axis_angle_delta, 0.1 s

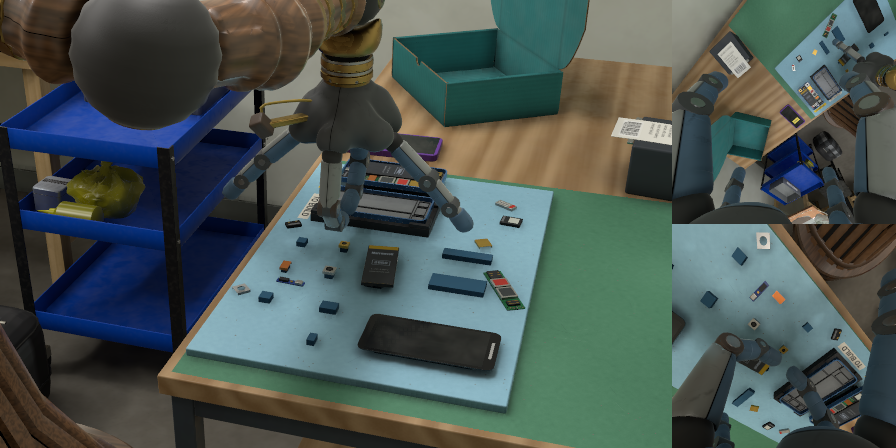R 575 28 55, 0 0 -100, 6 100 0, 17, tips 0 -18 163, 146 0 157, 0 18 163, -146 0 157. L 739 284 449, 0 0 -100, 0 -100 0, 195, tips 0 110 179, 110 0 179, 0 -110 179, -110 0 179. Camera 794 -1040 629, -19 86 -47, 98 22 1

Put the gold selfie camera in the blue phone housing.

right position: 0.0 0.0 -1.2; thumb: 0.0 0.0 0.0; index: -0.1 0.0 0.0; middle: 0.0 0.0 -0.1; ring: 0.1 0.0 0.0
left position: 0.0 0.0 0.0; rotation: -0.30 -0.77 0.57 0.1
